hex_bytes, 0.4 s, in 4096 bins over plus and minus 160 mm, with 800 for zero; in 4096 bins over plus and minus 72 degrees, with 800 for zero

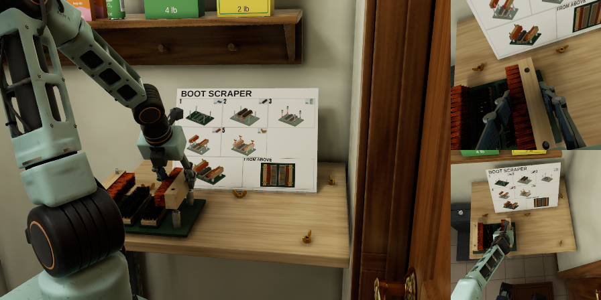R -143 491 1113, 12 85 52, 98 -1 -21, 55. Base. Camera 1414, -2 35 94, 100 5 0

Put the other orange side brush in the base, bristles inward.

78A8058AC800800800B21800800800
